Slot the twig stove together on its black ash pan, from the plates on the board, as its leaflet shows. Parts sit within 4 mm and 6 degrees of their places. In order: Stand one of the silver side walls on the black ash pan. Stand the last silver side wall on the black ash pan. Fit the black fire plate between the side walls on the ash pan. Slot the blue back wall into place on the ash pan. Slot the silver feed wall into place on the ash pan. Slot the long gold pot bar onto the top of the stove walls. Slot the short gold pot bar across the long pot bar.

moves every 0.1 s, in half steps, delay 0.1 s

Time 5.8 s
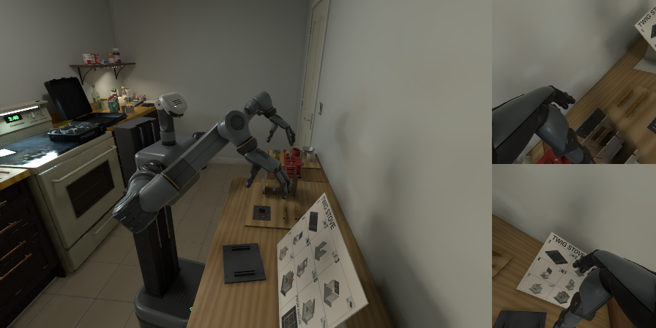C525 R518597409500600500596500471096t517487622i529606624m506607625r482607621e428601380 L544603532500600500404500529096t517513622i529394623m506393625r482393621e487604609

hold
R500494500 L500494500
R500484500e500484500 L500482500e500484500
R500468500e500468500 L500468500e498466501
R498454501e501458502 L498454501e502458499
R498452501e503460501 L498454501e503462498
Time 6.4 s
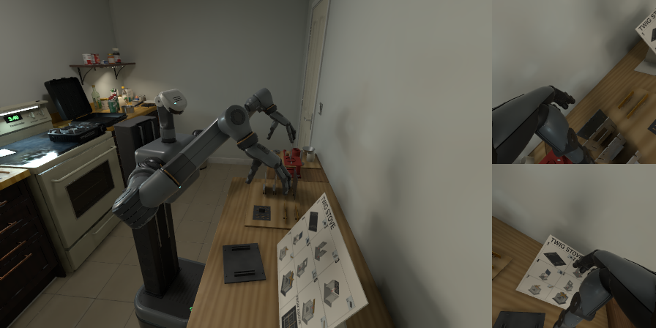C525 R518590409500600500596500471096t517487622i529606624m506607625r482607621e428595381 L545596533500600500404500529096t517513622i529394623m506393625r482393621e487598608

R500452500e503458501 L500454500e503458498
R502456499e500456500 L500456500e500454500
R500456500e498456501 L500456500e500456500
R497464499e497462499 L499464498e500462500
R497462499e500462500 L500462500e500462500
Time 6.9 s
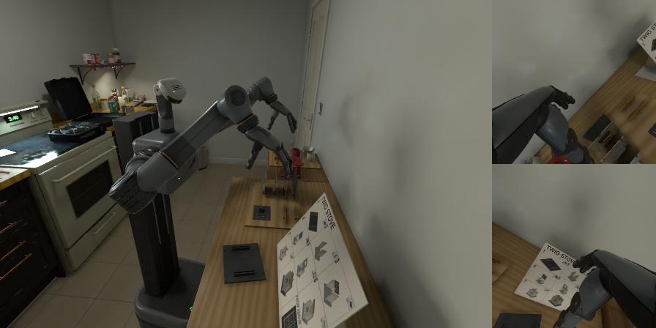C525 R518579409500600500596500471096t517487622i529606624m506607625r482607621e429583381 L544585533499600500404500529096t517513622i529394623m506393625r482393621e487587608

R500462500e500462500 L500460500e500462500
R500466500e499464498 L500466500e498464501
R500482500e493472497 L500482500e494470506
R500494500
hold
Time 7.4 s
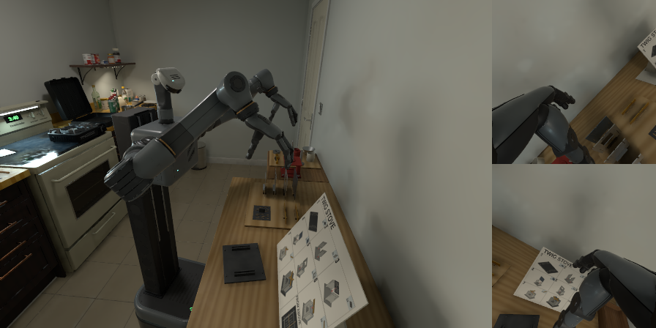C525 R518572409500600500596500471096t517487622i529606623m506607625r482607621e428576381 L545578532499600500404500529096t517513622i529394623m506393625r482393621e487580608

L500498500
hold
hold
R501500509t500505501i499495501m500494500r500495500
R503506521t500511502i499489501m500489500r501489500
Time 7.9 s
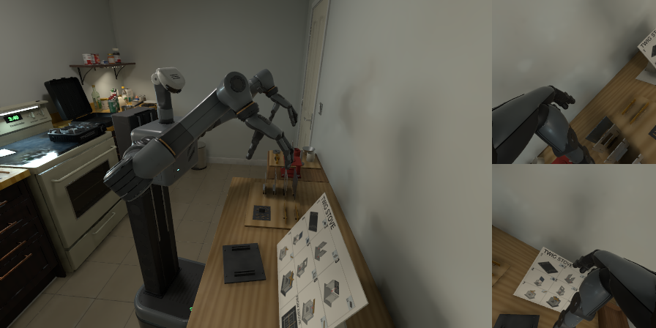C525 R518572410500600500596500471096t517488622i529605624m506606625r482606621e428576381 L545578532499600500404500529096t517513622i529394623m506393625r482393621e487579609

R506516538i499489501m500488500r501488500
R510528552t500512500i499488500m500488500r501489500
R514540571500498500500t500511500i499488500m500488500r501488500
R517548583500496500500t500510500i499489500m500488500r501488500
R517554590500496500500t500512500i499489500m500488500r501489500
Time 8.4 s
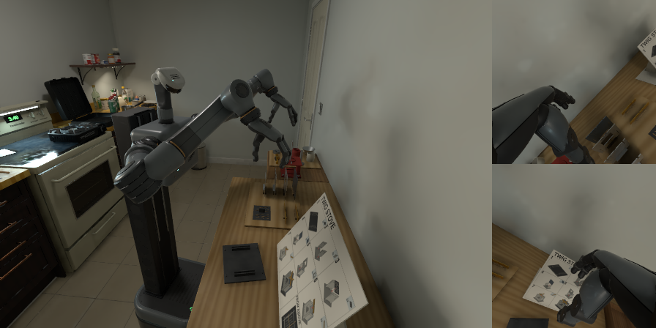C525 R520579423500600500596500472067t517505624i527587625m506588625r484589621e433578382 L545578532500600500404500529096t517513622i529394623m506393625r482393621e487579608

R518556592500494500500t500512500i499488500m500488500r501488500
R519558594502494499500t500510500i499488500m500488500r501488500
R517558595502494499500t500509500i500495500m500490500r501489500
R514556594500494500500t500508500i499494500m500495500r500495500e551512530
R514554594t500501500m500499500r500497500e555512537
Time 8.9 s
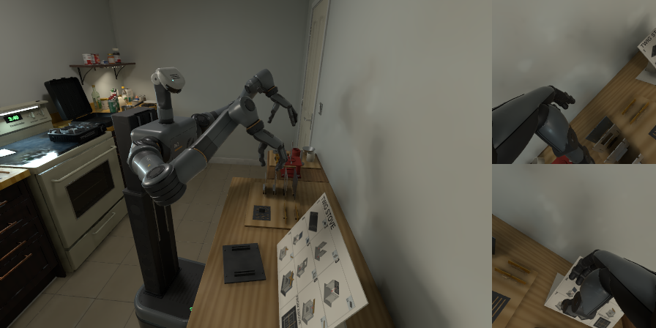C525 R525595448500600500597500477036t517519624i526572625m506571625r485571621e447584388 L545578532500600500404500529096t517513622i529394623m506393625r482393621e487579608

R513552595502496499500t501511498i499489498m500496499e556520543
R511552596502494499500t500502500i500499500m500499500e553518545
R508550595500494500500t500509498i500496499m500497499
R506550596500494500500t499498501i500504501m500501501
R506548599502494499500m500501500
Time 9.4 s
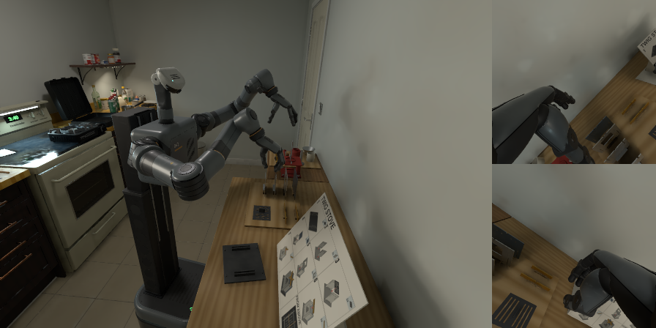C525 R528609474500600499598500481023t517528623i525566624m506568624r485569621e461587399 L545578532500600500404500529096t517513622i529394623m506393625r482393621e487579608

R504546600502494499500
R503544598
R501544599500496500500
R501544599500494500500e535510574
R501544599502494499500e529504571
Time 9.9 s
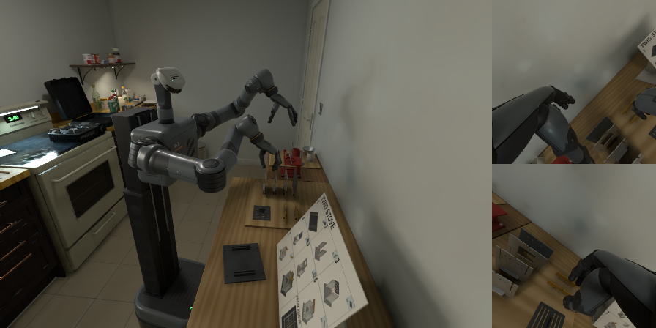C525 R529623504500600499599500487028t516525624i525569625m506569624r485569621e476592422 L545578532499600500404500529096t517513622i529394623m506393625r482393621e487579608

R500544600502494499500
R499544599502494499500
R500540589
R501536576502498499500
R499530561
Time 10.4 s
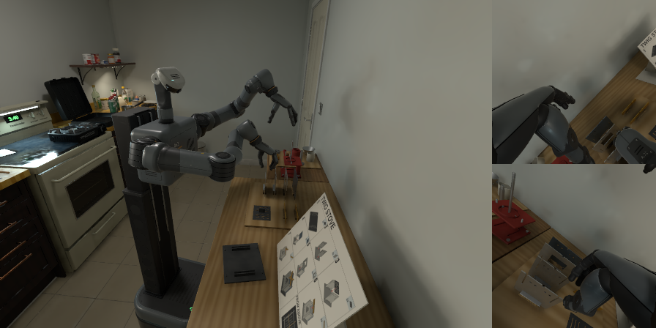C525 R530633527500600499600500490028t516525624i525569625m506569624r485569621e480594439 L545578533500600500404500529096t517513622i529394623m506393625r482393621e487579609

R500522547
R500518531
R500512516
R501506506
hold
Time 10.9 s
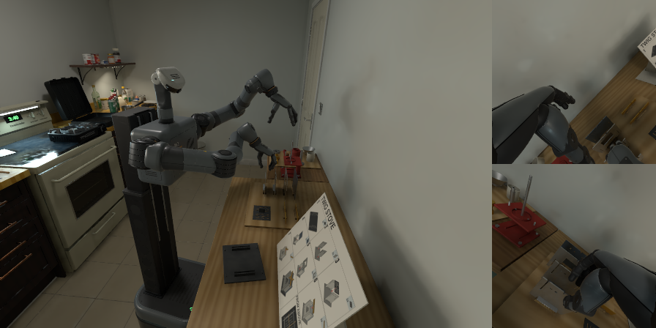C525 R530638536500600500600500491028t516525624i525569625m506569624r485569621e481597450 L545578533500600500404500529096t517513622i529394623m506393625r482393621e487579609

hold
hold
R498510501t500507500i499494500m500496501r500495500
R498524501m500496501
R501538502i499494500m500495500r500494500e498510501
R503546501t500506500i499494500m500494500r501494500e498512501
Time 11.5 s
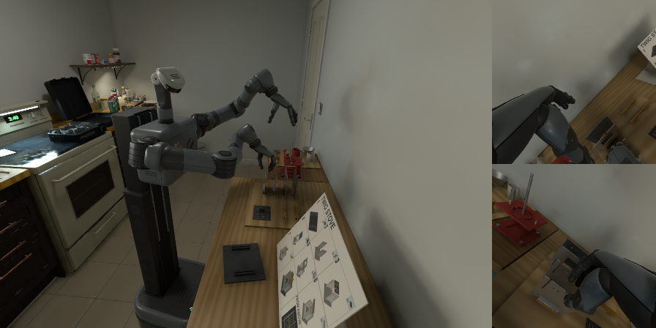C525 R530641537500600500600500491020t516529624i525565625m506567625r486566621e481598450 L545578532500600500404500529096t517513622i529394623m506393625r482393621e487579609

R500540500t500505500i499494500m500494500r500494500
R499526498t500505500i499493500m500494500r501494500
R499510498t500506499i499493499m500494499r501494500
R500502500t500506499i499494499m500494499r501494500
Rt500505500m500494500r501494500
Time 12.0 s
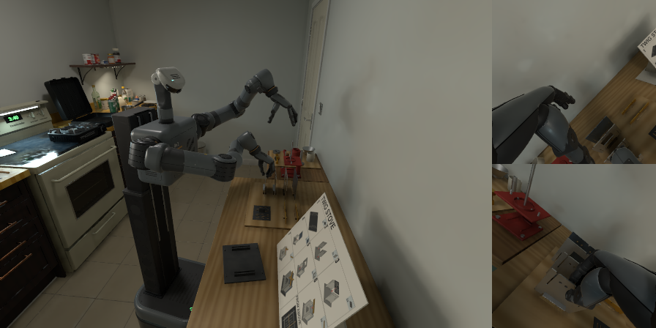C525 R530649537500600500600500491004t517536624i524555625m506558625r487557621e480601450 L545578533499600500404500529096t517513622i529394623m506393625r482393621e487579609

Rt500499500i500499500m500495500
Rt501507497i500496498m500499499r500498499
Rt503519492i499490496m500497498r500496498
Rt505531486i499484493m500495496r500495498
Rt505531485i499483492m500493496
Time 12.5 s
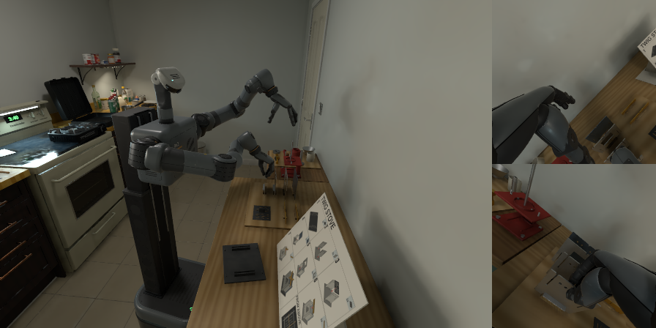C525 R530649537500600500600500491000t516539623i524553624m506554624r487553621e480601450 L545578532499600500404500529096t517513622i529394623m506393625r482393621e487579609

Ri499482492
Rr500494497
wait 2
R500490500
R499478498
R498462497
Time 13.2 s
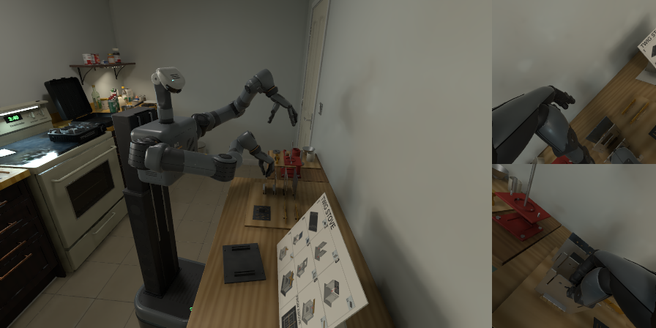C525 R530648537500600500600500491000t516540623i524552625m506553624r487553621e480601450 L545578533499600500404500529096t517513622i529394623m506393625r482393621e487579609

R496454489
R491458466
R486468438e498490443
R487476412e491492415
R489480397i498481491r500496498e483498405
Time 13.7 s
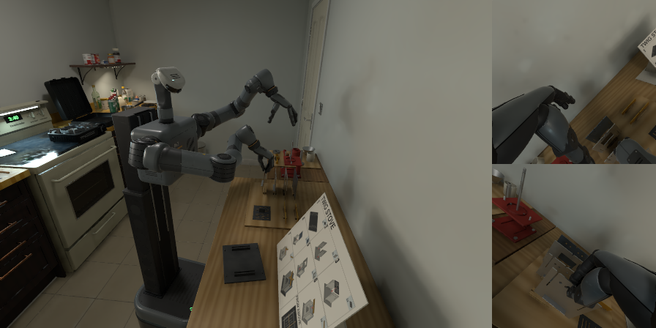C525 R528638525501600500600499491000t516540623i524553625m506553624r487552621e480597438 L545578533499600500404500529096t517513622i529394623m506393625r482393621e486579609

R493484390e475502403
R494484389e465496399
R496486388499502503500 L498500501
R499486389498504501500
R500486391498512501500
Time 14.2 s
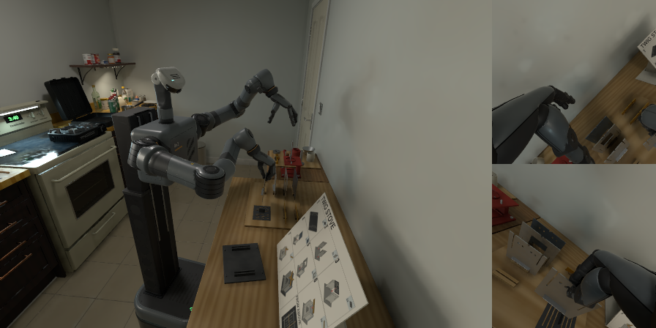C525 R527635498500600500599500490000t516540623i524553625m506553624r487552621e473597416 L545578533499600500404500529096t517513622i529394623m506393625r482393621e486579609

R501486390500522500500e454490434
R501488390499532498500e453490442
R501488392496536498500e457488451
R501488392497538499500
R501490392497540499500
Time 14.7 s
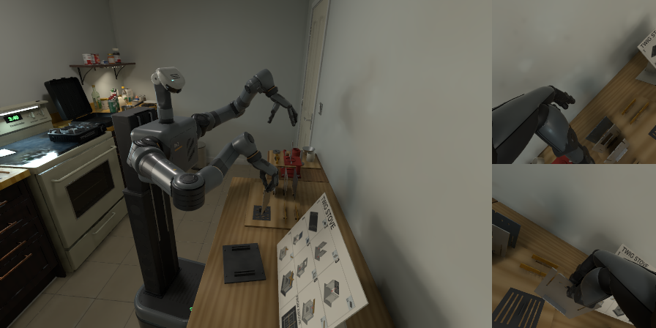C525 R527632468502600499594498466000t516540623i524553625m506553624r487552621e460595398 L545578532499600500404500529096t517513622i529394623m506393625r482393621e486579609

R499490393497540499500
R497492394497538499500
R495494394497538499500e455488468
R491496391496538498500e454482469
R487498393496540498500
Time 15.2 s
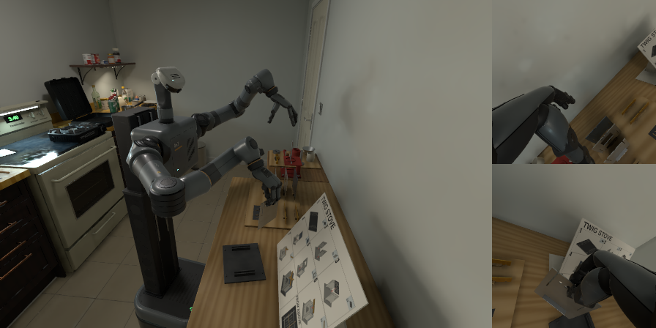C525 R526630436502600497573496432000t516540623i524553625m506553624r487552621e445592387 L545578532500600500404500529096t517513622i529394623m506393625r482393621e486579609

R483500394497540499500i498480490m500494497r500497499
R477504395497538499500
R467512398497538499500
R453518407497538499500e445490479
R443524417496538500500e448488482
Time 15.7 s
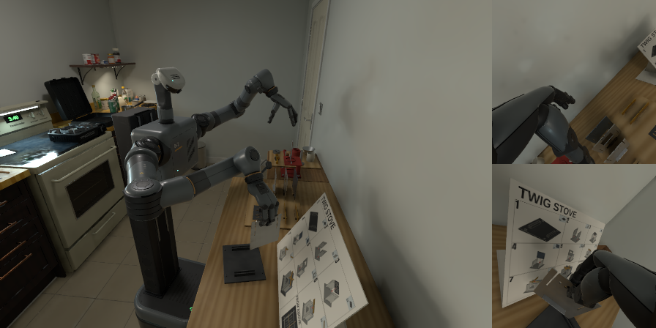C525 R518632408502600495544494410000t516540623i524553625m506553624r487552621e431591380 L545578532499600500404500529096t517513622i529394623m506393625r482393621e487579609

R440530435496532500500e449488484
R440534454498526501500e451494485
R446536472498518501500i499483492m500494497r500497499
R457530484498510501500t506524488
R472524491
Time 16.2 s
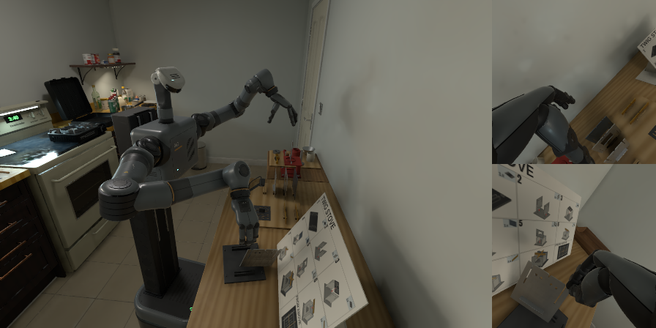C525 R504641396501600492524492403000t515546621i524551624m506552623r487548619e419589377 L544578532500600500404500529096t517513622i529394623m506393625r482393621e486579609

R485516498m500493497
R494508501
Rt506524487
Rt505518492i499486494m500494498r500501500
Rt503510495i499491496m500497499r500502501
Rt502506497i499494498m500499499r500503501
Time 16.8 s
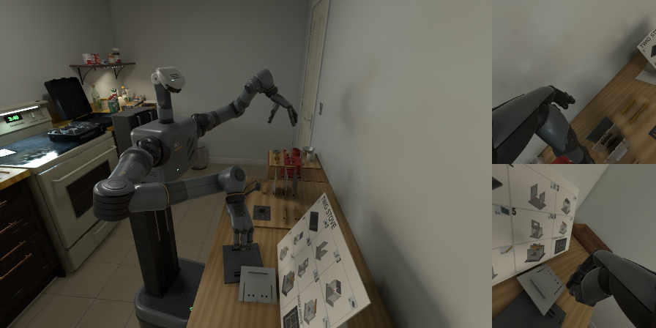C525 R502643396500600492524492403000t515546621i524552625m506552624r487547619e417589377 L545578532499600500404500529096t517513622i529394623m506393625r482393621e486579609

Rt501500499i500502501m500497497r500501500
Rt499483503i502523504m500490485r500493492
Rt499463504i504539502m500489468r501485473
Rt495449501i504544499m500494458r500489456
Rt501457497m500502467r499498459
